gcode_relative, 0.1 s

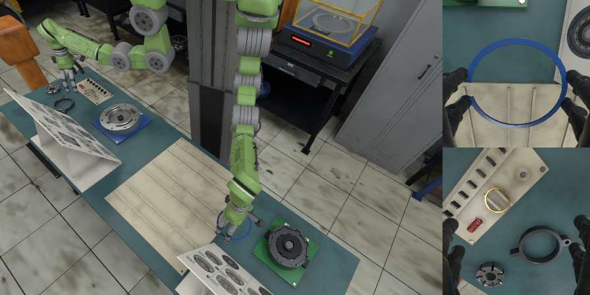R 154 -644 110, 0 0 -100, 89 45 0, 126, tips 18 -74 147, 18 74 147, -18 74 147, -18 -74 147. L 554 320 88, 0 -1 -100, 94 -34 0, 110, tips 19 63 147, 18 -62 147, -18 -62 146, -18 64 147. Base. Camera 893 348 917, -60 -17 -78, -34 94 5

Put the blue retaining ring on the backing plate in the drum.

T1 G91 G1 X-0.1 Y0.3 Z0.2
T2 G91 G1 X-1.1 Y28.1 Z-0.6 A0.0 B0.0 C0.0 S95.1
